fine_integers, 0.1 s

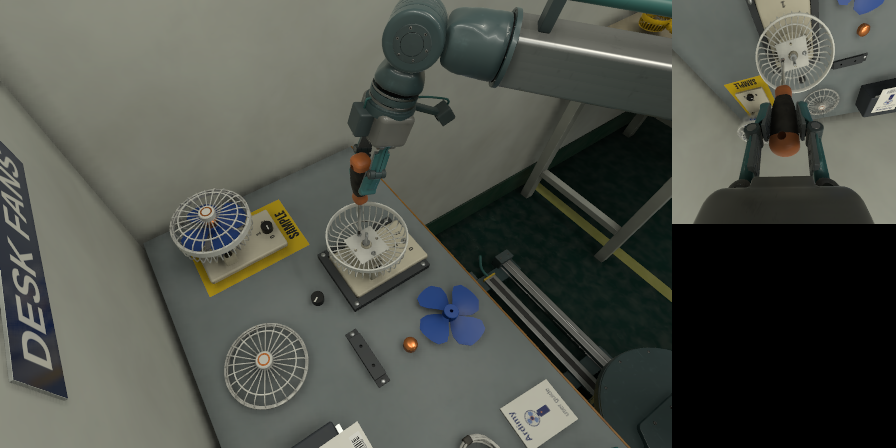R 683 652 1052, 4 27 -96, -97 23 2, 32. Base. Camera 341 892 1518, 51 -27 -82, -52 -85 -4
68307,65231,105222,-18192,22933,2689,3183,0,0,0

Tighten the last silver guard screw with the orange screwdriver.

68038,65354,104923,-9962,27064,1486,0,22,-1,-1
